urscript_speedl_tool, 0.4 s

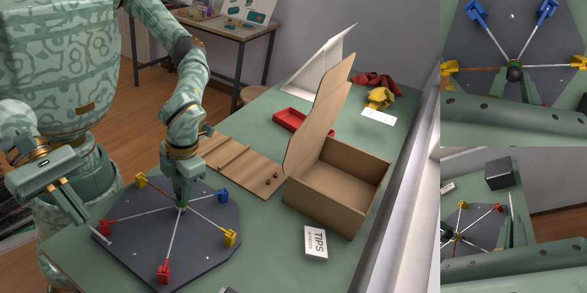R -205 437 347, 67 57 -47, -58 0 -82, 3. L -42 514 498, 1 100 0, 63 -1 -78, 26. Base. Camera 596, 6 60 80, 100 -9 0

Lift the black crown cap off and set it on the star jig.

speedl(in_tool([0.000, 0.000, 0.000, 0.00, 0.00, 0.00]), a=5) # right
rq_move(255) # right
speedl(in_tool([0.013, -0.050, -0.027, -0.01, 0.00, 0.18]), a=5) # left
rq_move(255) # left
set_base([0.000, 0.000, 0.000])
